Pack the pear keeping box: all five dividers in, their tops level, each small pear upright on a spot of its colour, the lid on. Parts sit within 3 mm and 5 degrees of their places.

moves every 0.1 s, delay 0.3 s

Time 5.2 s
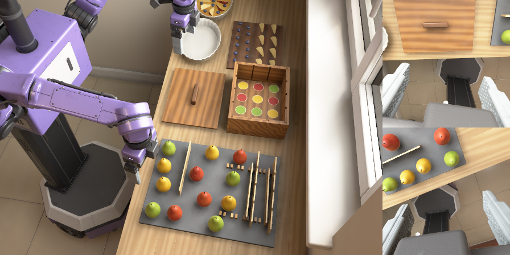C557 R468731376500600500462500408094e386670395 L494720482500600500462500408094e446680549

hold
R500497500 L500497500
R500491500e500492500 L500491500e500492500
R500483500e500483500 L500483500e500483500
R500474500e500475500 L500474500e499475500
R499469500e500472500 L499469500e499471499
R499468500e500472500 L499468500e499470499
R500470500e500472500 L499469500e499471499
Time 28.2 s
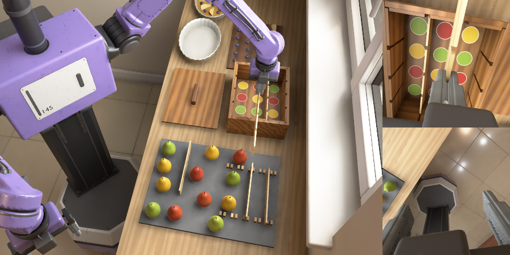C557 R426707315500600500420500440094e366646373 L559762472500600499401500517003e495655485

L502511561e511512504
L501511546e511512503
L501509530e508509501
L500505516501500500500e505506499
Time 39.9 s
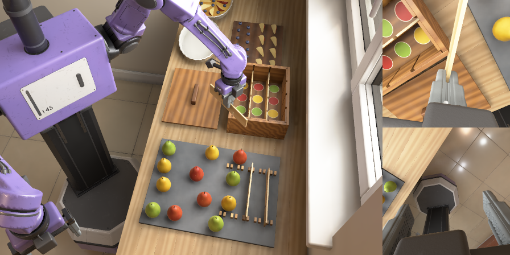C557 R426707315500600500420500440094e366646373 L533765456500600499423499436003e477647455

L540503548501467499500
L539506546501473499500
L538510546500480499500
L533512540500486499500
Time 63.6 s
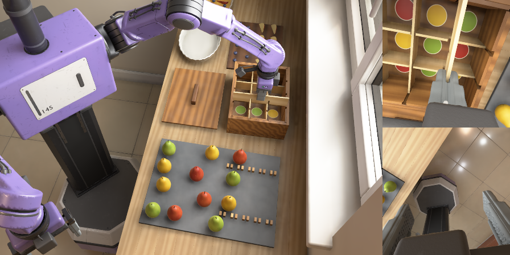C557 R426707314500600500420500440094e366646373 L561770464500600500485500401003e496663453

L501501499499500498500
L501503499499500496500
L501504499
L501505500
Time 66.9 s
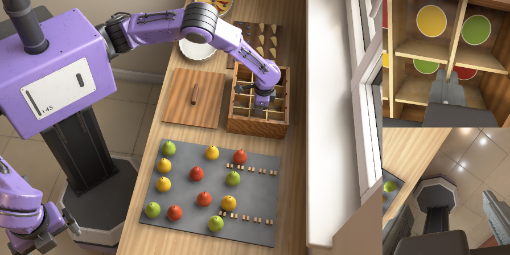C557 R426707315500600500420500440094e366646373 L562792464500600500485500401003e506676454

L500501500500500500520
hold
L500501500
hold
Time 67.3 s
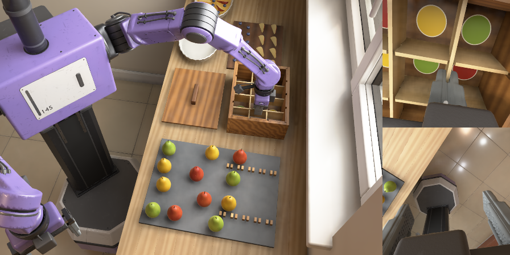C557 R426707315500600500420500440094e366646373 L562792464500600500485500401003e506676454

L500492500
L500479500e492488497
L499462499e485478496
L498448498e478470496
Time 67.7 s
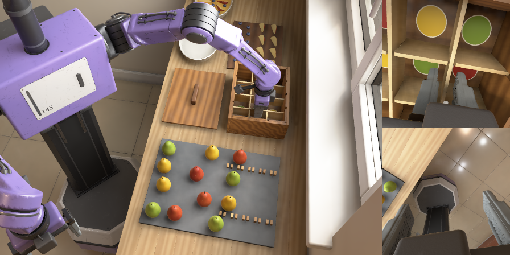C557 R426707315500600500420500440094e366646373 L562793464500600500485500401023e506676454

L489447489500503500500
L474458475500509500500
L459473460500515500500
L447487448500520501500
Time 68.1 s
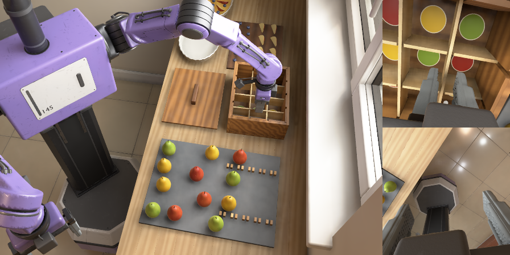C557 R426707315500600500420500440094e366646373 L562783464500600500485500401023e502670453

L442495442500522501500e457479476
L439499439500523501500
L438501439500523501500
L437502439500523501500
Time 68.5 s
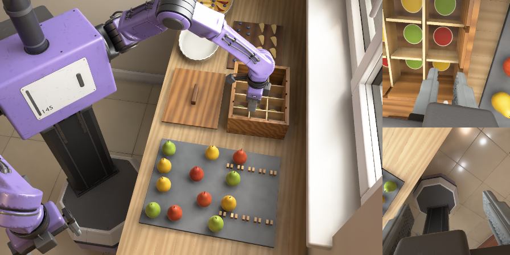C557 R426707315500600500420500440094e366646373 L548771450500600500468500405023e486657446

L437502439500523500500
L437502439500523500500e457495480
L437501438500523501500e459497483
L437501438500523501500e469496491
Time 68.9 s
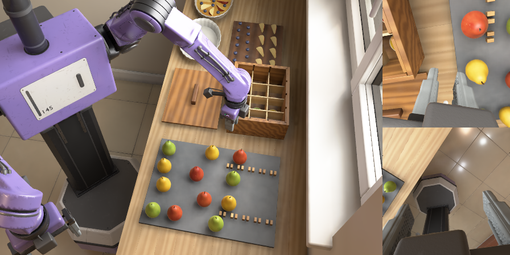C557 R426707315500600500420500440094e366646373 L531771433500600500447500415023e475654441

L437502438499523501500e482496499
L437502438499523501500e489497500
L437501438499524501500e495500498
L438501437499525501500e500504494
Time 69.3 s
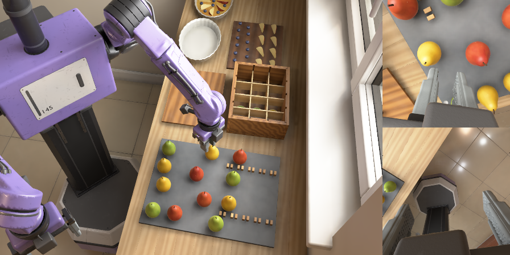C557 R426707314500600500420500440094e366646373 L508771410500600501425501434023e460652435

L439503438499525501500e503509490
L441506440499522501500e506514485
L447513447499518501500e506520481
L455522456499514501500e509525477
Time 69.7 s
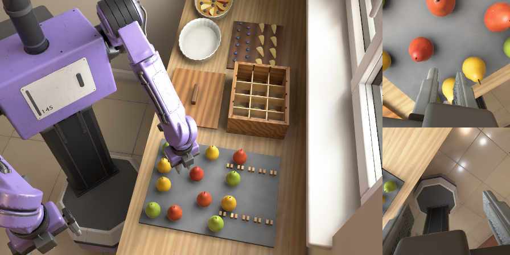C557 R426707315500600500420500440094e366646373 L488772390500600501410501457023e458653433

L468528469499510501500e511527478
L481530481e512524482
L492525491e509518487
Le505510493
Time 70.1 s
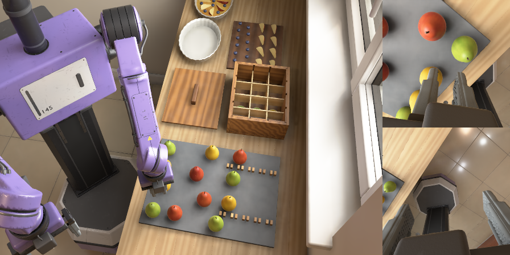C557 R426707314500600500420500440094e366646373 L472776374500600501403500475023e459658428

L499506499499500500500
hold
hold
L500500500
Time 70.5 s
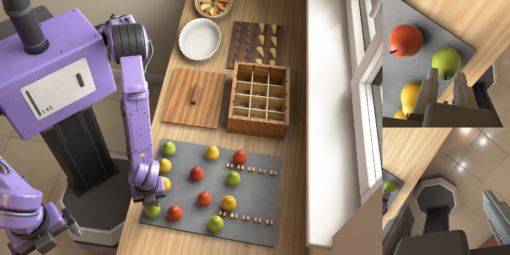C557 R426707314500600500420500440094e366646373 L468784370500600500402500480023e462665423

L501500500500500500483
hold
L500500500
hold
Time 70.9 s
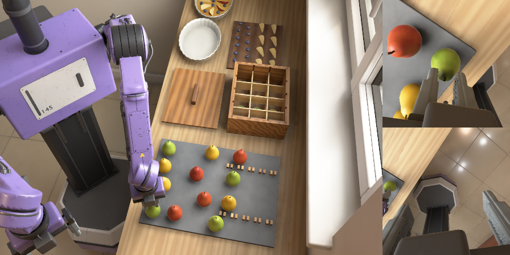C557 R426707315500600500420500440094e366646373 L468784370500600500402500480021e462665423

L500499500
L500492500
L500483500
L500467500
L500452500
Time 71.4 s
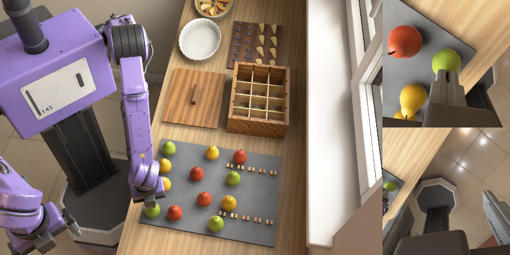C557 R426707315500600500420500440094e366646373 L468784370500600500402500480004e462665423

L500438501
L503433504500499500500
L514442517500495500500
L529458533500490500500
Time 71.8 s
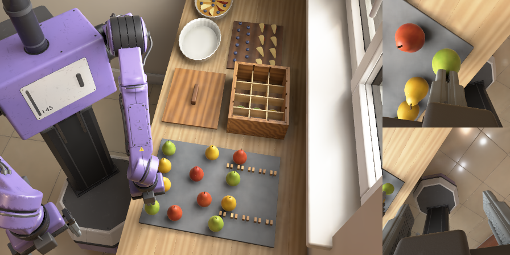C557 R426707314500600500420500440094e366646373 L468776369500600500402500480004e461659427

L544477550501484500500
L554489561501480500500
L559497567501477500500
L560500569500477500500
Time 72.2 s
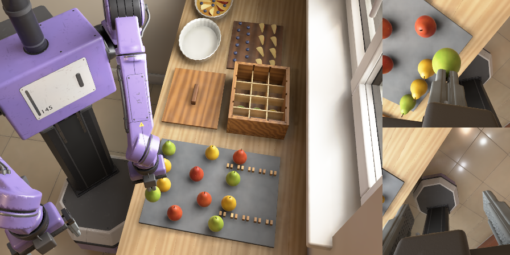C557 R426707314500600500420500440094e366646373 L473755376500600499404500473004e462647442

L560501569500477500500
L560501569500477500500
L561501569501477500500
L561501570501477500500
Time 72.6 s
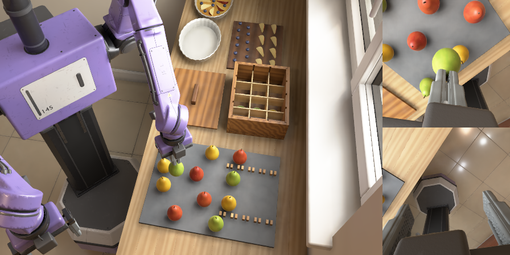C557 R426707315500600500420500440094e366646373 L492754397500600499413500450004e467642456

L561501570501477500500e518502531
L561501570501477499500e519504529
L561502570501477499500
L561501570501477499500
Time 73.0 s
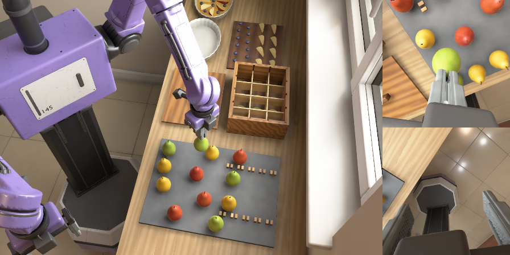C557 R426707315500600500420500440094e366646373 L512754420499600499429499429004e473641468

L561502570501477500500e520510513
L561501570501477500500e519511501
L561501570501477499500e523514500
L562500570501477499500
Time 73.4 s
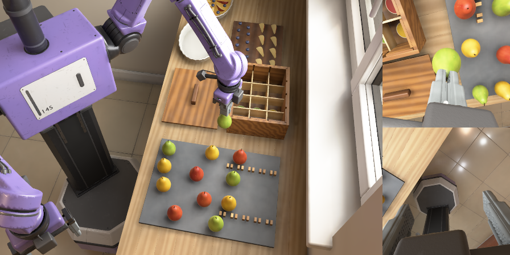C557 R426707315500600500420500440094e366646373 L532754442500600499450499413004e480644476

L562500570501477499500
L561501571501476499500
L557502567501474499500
L553504562502473499500
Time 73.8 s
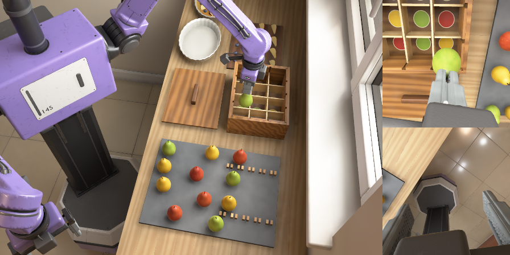C557 R426707314500600500420500440094e366646373 L552754464499600499474499403004e488649479

L549507557502478499500
L547509554501485499500
L539511545501490499500
L529511535501493499500
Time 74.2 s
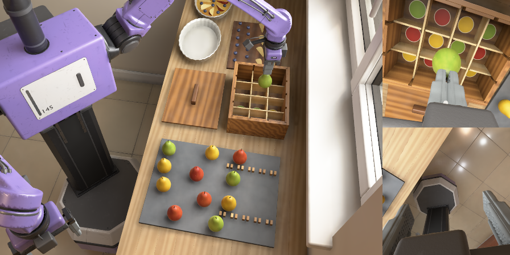C557 R426707315500600500420500440094e366646373 L570755486499600499503499400004e500659484

L517508521
hold
L502500503
hold
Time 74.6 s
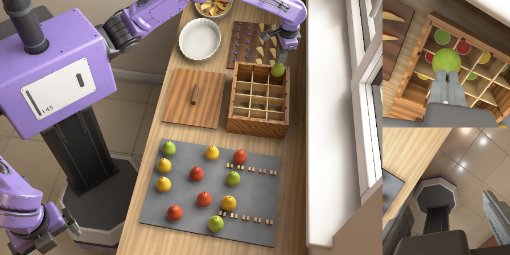C557 R426707315500600500420500440094e366646373 L583759500499600499515500401004e507671489

hold
hold
L500508501
L499516500
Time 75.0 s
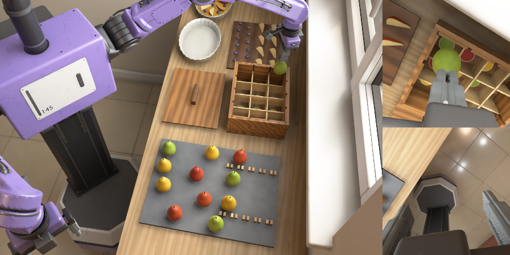C557 R426707314500600500420500440094e366646373 L584759501500600500516500401004e507671489

L499525500
L499530499
L500536500
L500540500
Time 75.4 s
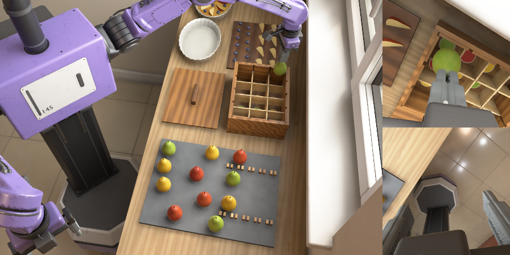C557 R426707315500600500420500440094e366646373 L584763501500600500516500401004e508673489

L500539500
L499536500
L499528500
L499520501
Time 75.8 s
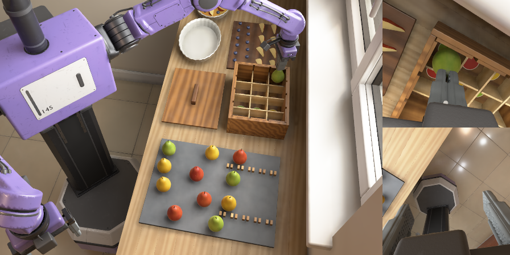C557 R426707315500600500420500440094e366646373 L584773501500600500516500401004e511678490

L500511500
hold
hold
hold
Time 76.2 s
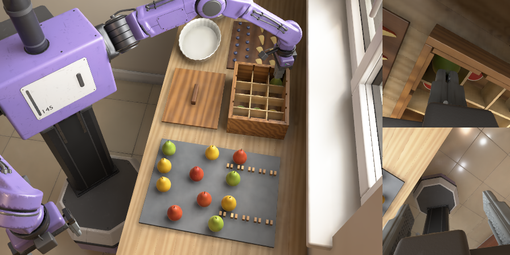C557 R426707315500600500420500440094e366646373 L583784501500600500516500401004e513684490

hold
L500501500500499501519
hold
hold
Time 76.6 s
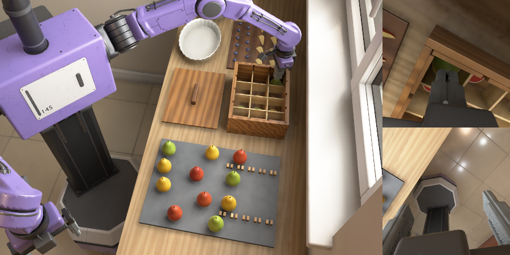C557 R426707315500600500420500440094e366646373 L584785501500600500516500401004e513685490

hold
L499497500
L499485500
L498471497
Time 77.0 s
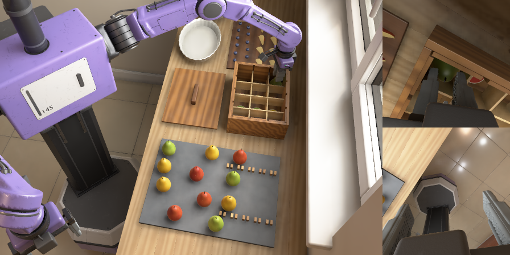C557 R426707315500600500420500440094e366646373 L584785501500600500516500401023e514685490

L490463485500502500500
L479463472500504500500
L466473455500512500500
L457484443500519500500
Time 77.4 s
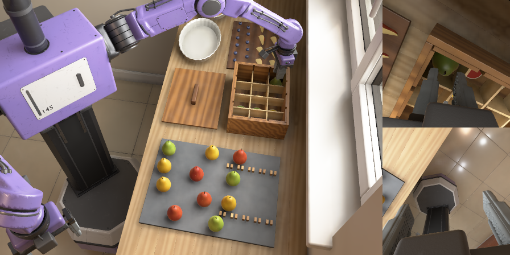C557 R426707315500600500420500440094e366646373 L583780501500600500516500401023e513682490

L450494434500523500500
L447499429500524500500
L445501427500523501500
L445501426500523501500
